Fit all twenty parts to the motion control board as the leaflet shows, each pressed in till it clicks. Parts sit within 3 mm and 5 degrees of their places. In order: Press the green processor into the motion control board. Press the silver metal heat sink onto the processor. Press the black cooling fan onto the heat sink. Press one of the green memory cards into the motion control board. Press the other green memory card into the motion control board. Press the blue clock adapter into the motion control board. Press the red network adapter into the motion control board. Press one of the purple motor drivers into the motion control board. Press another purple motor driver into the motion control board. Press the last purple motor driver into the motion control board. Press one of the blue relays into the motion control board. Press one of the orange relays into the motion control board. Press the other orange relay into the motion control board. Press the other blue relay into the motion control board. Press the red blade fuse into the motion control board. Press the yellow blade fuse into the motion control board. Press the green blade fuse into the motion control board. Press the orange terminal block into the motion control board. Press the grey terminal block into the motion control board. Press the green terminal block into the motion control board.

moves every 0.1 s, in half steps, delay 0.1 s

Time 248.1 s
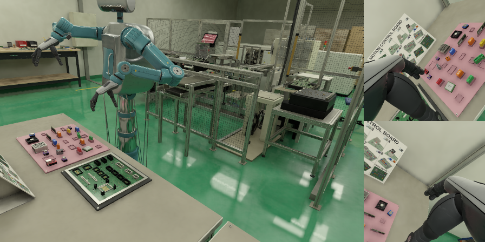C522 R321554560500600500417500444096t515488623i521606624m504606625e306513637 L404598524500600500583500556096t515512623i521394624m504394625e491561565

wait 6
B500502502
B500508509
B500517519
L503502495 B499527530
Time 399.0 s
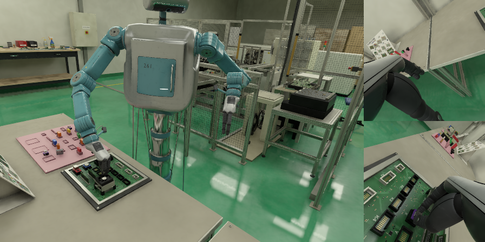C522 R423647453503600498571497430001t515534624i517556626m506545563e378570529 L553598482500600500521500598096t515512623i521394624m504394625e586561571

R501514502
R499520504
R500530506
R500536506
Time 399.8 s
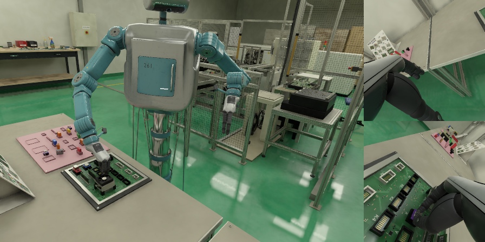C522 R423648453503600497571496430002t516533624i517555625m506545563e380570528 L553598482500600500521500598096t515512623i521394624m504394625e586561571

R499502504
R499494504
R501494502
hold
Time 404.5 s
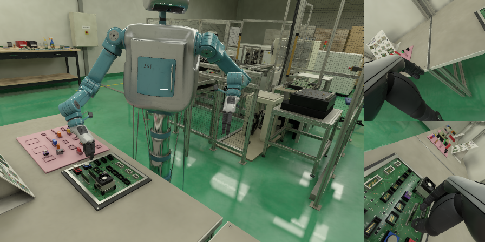C522 R402634463502600497570497429012t515528624i515565626m506543574e378580548 L553598482500600500521500598096t515512623i521394624m504394625e587561571

R404506547500502500500
R403506545
R403506545500502500500
R403506545
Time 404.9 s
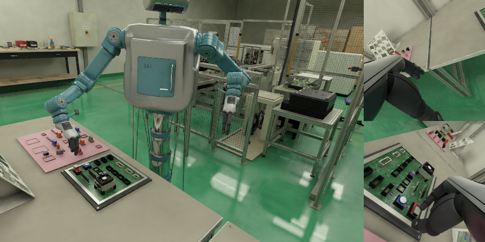C522 R381635473502600497569496428012t515528624i515565626m506543574e368576558 L553598482500600500521500598096t515512623i521394624m504394625e587561571

R404508547501502502500
R403506545501504502500
R403508545
R403508545502502499500
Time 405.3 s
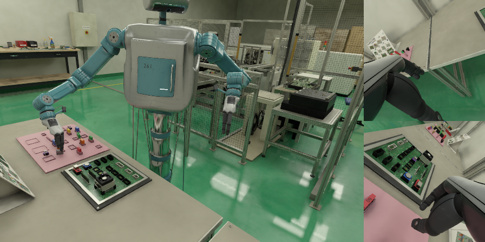C522 R363636481502600497568496426012t515528624i515565626m506543574e362571564 L553598482500600500521500598096t515512623i521394624m504394625e587561571

R405512545502502499500
R416518539500502500500
R432528532
R456532520501502502500
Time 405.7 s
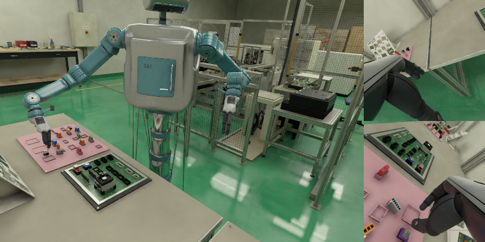C522 R341639492503600497566496425012t515528624i515565626m506543574e359568564 L553598482500600500521500598096t515512623i521394624m504394625e587561571

R478530511
R491518505
hold
hold
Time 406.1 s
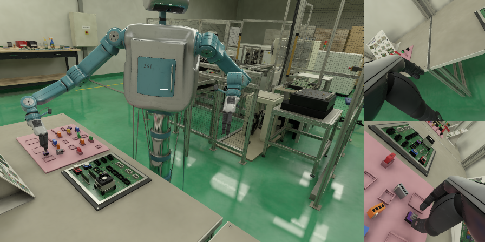C522 R337644494502600497566496425012t515528624i515565626m506543574e359568559 L553598482500600500521500598096t515512623i521394624m504394625e587561571

hold
R501514497
R503524497
R504524499
R500518500
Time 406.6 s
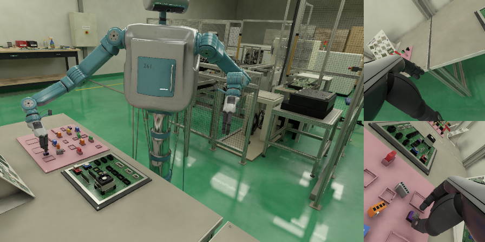C522 R337647494502600497566497425012t515528624i515565626m506543574e360568557 L553598482500600500521500598096t515512623i521394624m504394625e587561571

R500510500
hold
hold
Rt500506500i500494500
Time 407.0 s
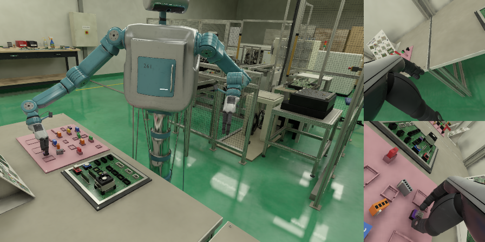C522 R337649494502600497566497425012t515528624i515565626m506543574e361569555 L553598482500600500521500598096t515512623i521394624m504394625e587561571

hold
Ri501494500
Rt500505500i501494500
Rt500504500i501494500
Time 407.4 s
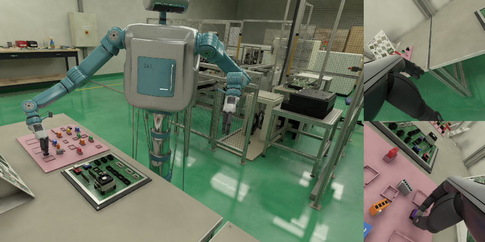C522 R337649494502600497566497425003t515533624i516559626m506543574e361569555 L553598482500600500521500598096t515512623i521394624m504394625e587561571

Rt500502499i500497499
Rt500507497i501492496m500500499
Rt501513495i502487494m500500497
Rt501515495i502486495
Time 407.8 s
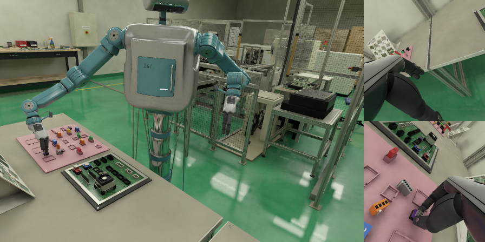C522 R337649494502600497566497425001t515534624i516557625m506543573e361569555 L553598482500600500521500598096t515512623i521394624m504394625e587561571

Rm500500497
Rt501513496m500500497
Rm500500497
Rm500500497
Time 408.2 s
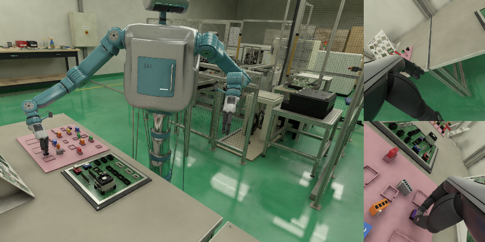C522 R337649494502600497566497425000t515535624i516556625m506543570e361569555 L553598482500600500521500598096t515512623i521394624m504394625e587561571

R500496500
R500490500m500500497
R504480499502504499500
R511466494502508499500m500500497
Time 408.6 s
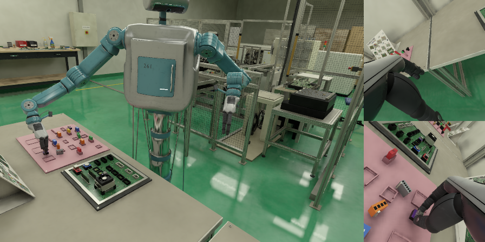C522 R337648493502600497566497425000t515535624i516556625m506544566e360569556 L553598482500600500521500598096t515512623i521394624m504394625e587561571

R527464487500516500500
R552474479500528500500
R567486475499536498500m500501498
R573492471497538499500
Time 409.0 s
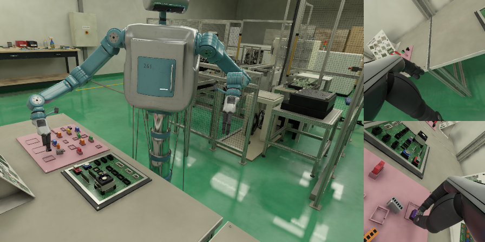C522 R345641490501600498553498415000t515535624i516556625m507544564e360570567 L553598482500600500521500598096t515512623i521394624m504394625e587561571

R572498469497538499500
R574500468499538498500e534528521
R574500468500540500500e545534511
R574500468500540500500e556540505
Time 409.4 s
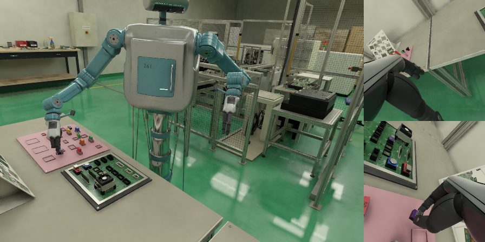C522 R359641484501600497531497405001t515535624i516556625m507545563e365574574 L553598482500600500521500598096t515512623i521394624m504394625e587561571

R572500469500540500500e571546499
R572500469500540500500
R572500469498540501500
R570500470498538501500
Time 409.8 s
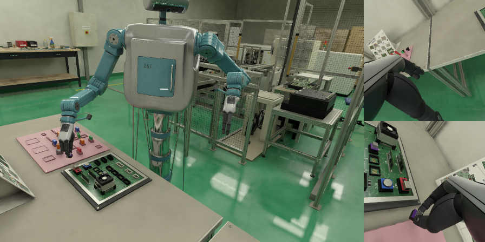C522 R376641477500600497498497400001t515535624i516556625m507545563e380584574 L553598482500600500521500598096t515512623i521394624m504394625e586561571

R570500470501538502500e597532474
R570500470501540502500e580520468
R571500467501540502500e565512467
R572500469500538500500e558506463
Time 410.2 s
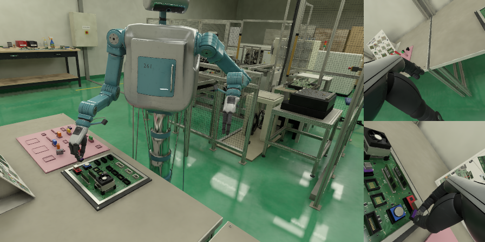C522 R391641470499600497470497405001t515535624i516556625m507545563e399590568 L553598482500600500521500598096t515512623i521394624m504394625e586561571

R572500469500538500500e554502458
R572500469501540502500e548498453
R568502470501538502500e538496448
R561510473500532500500e526492450
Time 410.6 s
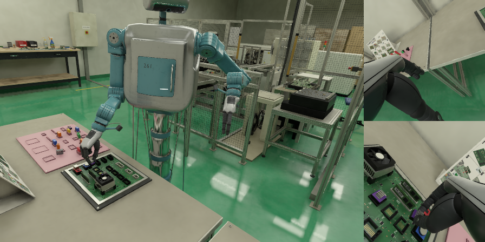C522 R407641463498600498444497417001t515535624i516556625m507545563e411591559 L553598482500600500521500598096t515512623i521394624m504394625e586561571

R546518479500524500500e514490458
R530526488500516500500e501492468
R513524496500508500500e494496481
R503514497e495498491
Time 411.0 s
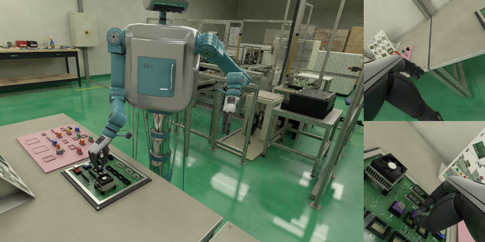C522 R415645460497600498432497427001t515535624i516556625m507545563e414589550 L553598482500600500521500598096t515512623i521394624m504394625e586561571

hold
R500500500
hold
R499500503500504500500
R497502505497508499500e494500502
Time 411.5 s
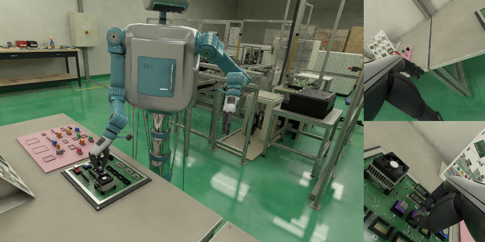C522 R416646460497600498431497428001t515535624i516556625m507545563e414589549 L553598482500600500521500598096t515512623i521394624m504394625e586561571

R497502505
R497502503500502500500e487500498
R501504502e486498494
R500506500e485498492
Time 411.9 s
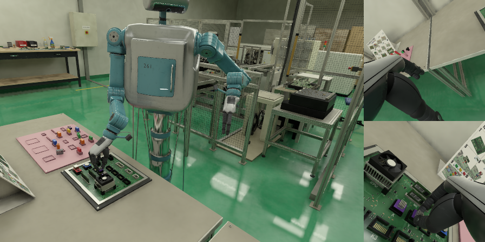C522 R415647460498600497429496430001t515535624i516556625m507545563e412589549 L553598482500600500521500598096t515512623i521394624m504394625e586561571

R500506500e487498493
R500508500e489498493
R500510500e492498494
R501514502e497500497
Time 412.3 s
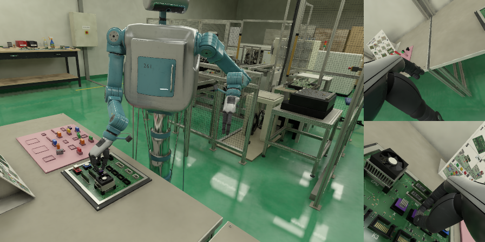C522 R415648460498600497428496430001t515535624i516556625m507545563e409589548 L553598482500600500521500598096t515512623i521394624m504394625e586561571

R499522504
R499532504
R498534507
hold
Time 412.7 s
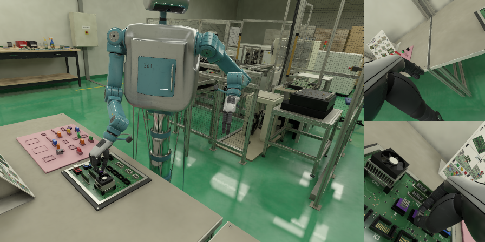C522 R416649460497600496429495430001t514535624i516556625m507545563e409588547 L553598482500600500521500598096t515512623i521394624m504394625e586561571

R498526507
R499514504
R499504503
R499494503e491498497
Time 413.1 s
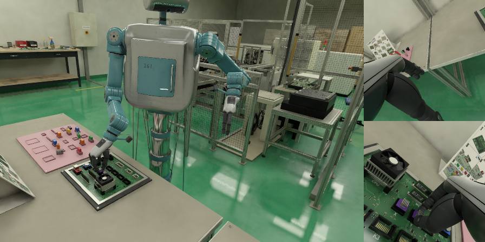C522 R416649460498600496429496430001t515535624i516556625m507545563e409589547 L553598482500600500521500598096t515512623i521394624m504394625e586561571

R499492503e488496495
R500492500e493498498
hold
hold
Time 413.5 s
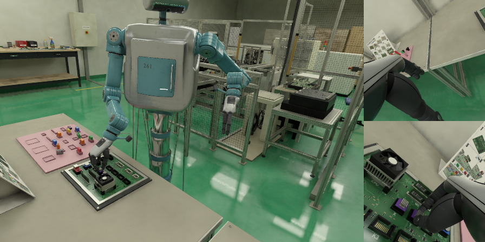C522 R416648460498600498428497430001t515535624i516556626m507545563e407588547 L553598481500600500521500598096t515512623i521394624m504394625e587561571

hold
R500500500
R498504501t501510497i502490496
R498504501t500503499i500497499
Rt500499500i500501500
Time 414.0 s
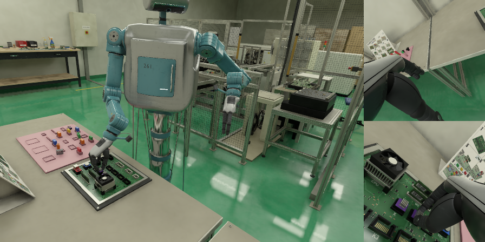C522 R416648460498600497428497430001t515535624i516556626m507545563e407588547 L553598482500600500521500598096t515512623i521394624m504394625e587561571

Rt500499500i500502500
Rt500499500i500502500
Rt500498500i500503500
Rt500497500i499503500
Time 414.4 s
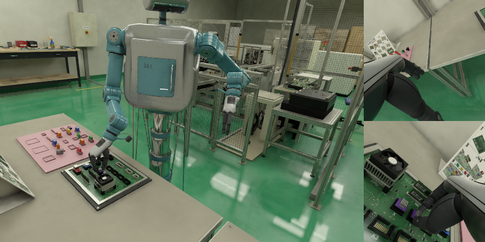C522 R415648460498600497428497430005t515532624i516558625m507545563e407588547 L553598482500600500521500598096t515512623i521394624m504394625e587561571

Rt500497500i499503500
Rt500499500i499503500m500500502
Rt500501500m500499507
R501498502500502500500t500501500m500499505
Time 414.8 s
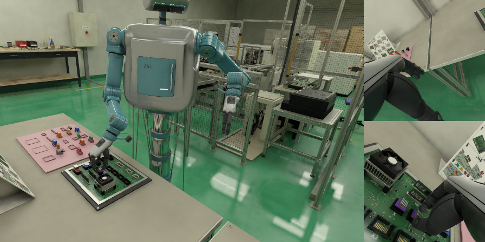C522 R415648460498600497428497430009t515529624i515562626m507544564e407588547 L553598482500600500521500598096t515512623i521394624m504394625e587561571

R494482508m500500507
R485466519500506500500t500498500i500502500m500500505e473500515
R467466542500512500500m500500505e448500527
R451476564500518500500t500498500i500502500e446502548
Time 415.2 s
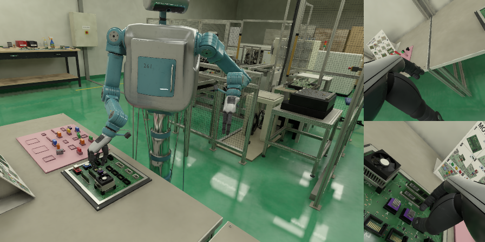C522 R413643463498600497426496433010t515529624i515564626m507543572e405588549 L553598482500600500521500598096t515512623i521394624m504394625e587561571

R441490579500520500500e463506568
R436496583500522500500
R435500586502524499500
R434500584502524499500
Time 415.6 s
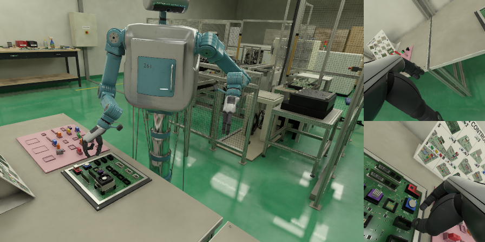C522 R400641480497600497417496445012t515528624i515566626m507543574e396589562 L553598482500600500521500598096t515512623i521394624m504394625e586561571

R436502583501524502500
R436502583501524502500
R436500583500522500500
R436500583500522500500e469476567
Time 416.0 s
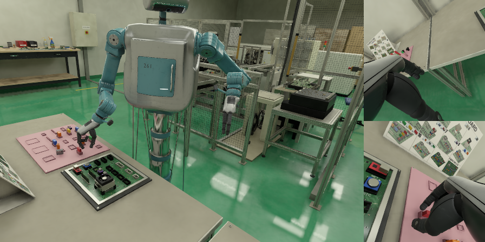C522 R386641498497600498408497460012t515528624i515566626m507543574e390587578 L553598482500600500521500598096t515512623i521394624m504394625e586561571

R436502583501524502500e470474564
R436500583501524502500
R436500583502522499500
R436500583502522499500
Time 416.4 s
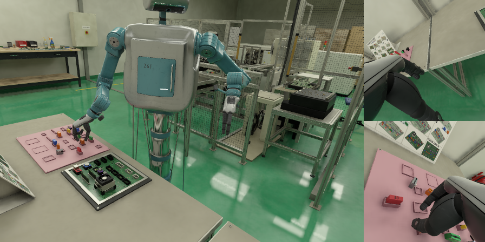C522 R373641516497600498403496476012t515528624i515566626m507543574e384582592 L553598482500600500521500598096t515512623i521394624m504394625e586561571

R436502583500524500500
R436500583501524502500e481460554
R436500583501522502500
R436500583500522500500
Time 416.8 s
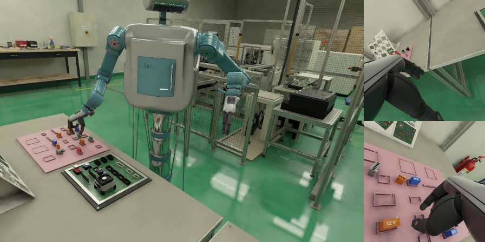C522 R361641532497600499400497491012t515528624i515566626m507543574e380574605 L553598482500600500521500598096t515512623i521394624m504394625e587561571

R434500584500524500500
R434500584503524501500
R436500583503522501500e494460535
R438502582500522500500e494460533
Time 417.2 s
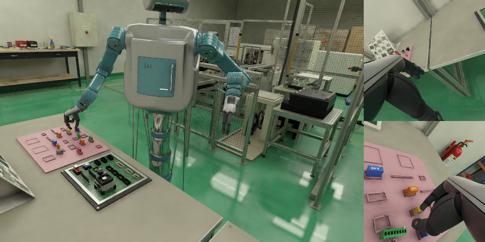C522 R345641552497600500401497510012t515528624i515566626m507543574e379565615 L553598482500600500521500598096t515512623i521394624m504394625e587561571

R442504575500520500500e498470526
R451506564501518502500e502480518
R466512546501514502500
R478516530500508500500
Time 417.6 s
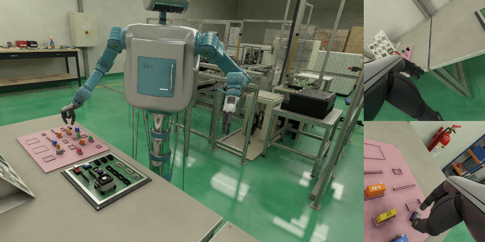C522 R333642567497600500403497524012t515528624i515566626m507543574e378558621 L553598482500600500521500598096t515512623i521394624m504394625e587561571

R490512514
hold
hold
hold
R500512500501500502500
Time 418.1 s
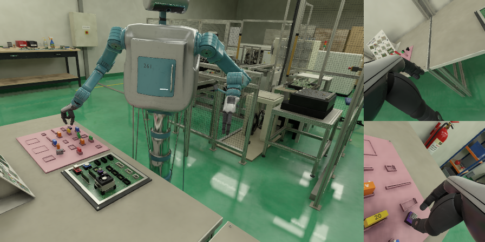C522 R331644570497600500404497526012t515528624i515566626m507543574e378558622 L553598482500600500521500598096t515512623i521394624m504394625e587561571

R499522498503498501500
R501522497
R499516498
R500510500
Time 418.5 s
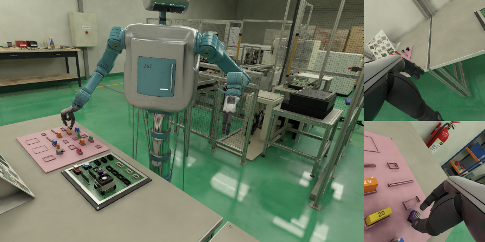C522 R331648570496600501403496525012t515528624i515566626m507543574e379560620 L553598482500600500521500598096t515512623i521394624m504394625e587561571

hold
hold
Rt500503500i500496500
Rt500505500i500494500
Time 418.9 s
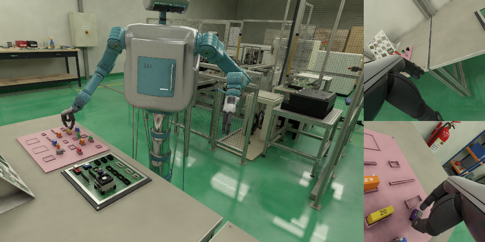C522 R331649570496600501403496525012t515528624i515566626m507543574e379561620 L553598482500600500521500598096t515512623i521394624m504394625e587561571

Rt500505500i500494500
Rt500505500i501494500
Rt500504500i501494500
Rt500504500i501494500
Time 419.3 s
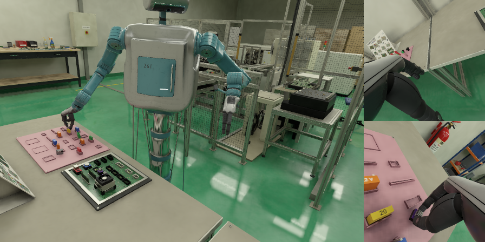C522 R331649570496600501403496525003t515533624i516559626m507543574e379561620 L553598482500600500521500598096t515512623i521394624m504394625e587561571

Rt500503499i501495498
Rt501508497i502491496m500500499
Rt501514495i502486494m500500497
Rt501515495
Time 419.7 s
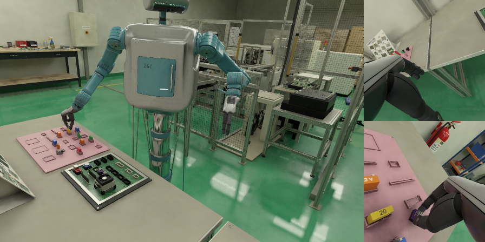C522 R331649570496600501403496525001t515534624i517557625m507543573e379561620 L553598482500600500521500598096t515512623i521394624m504394625e587561571

Ri502486495m500500497
Rm500500497
Rm500500497
Rm500500497
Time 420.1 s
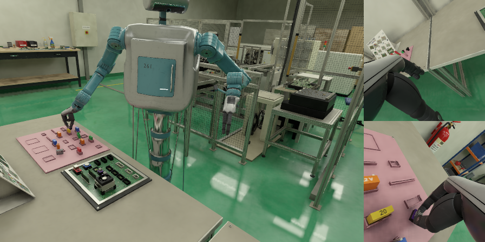C522 R331649570496600501403496525000t515535624i516556625m507544570e379561620 L553598482500600500521500598096t515512623i521394624m504394625e587561571

hold
Rt502514495m500500497
R500494500
R500484500m500500497
R503468497500498500500
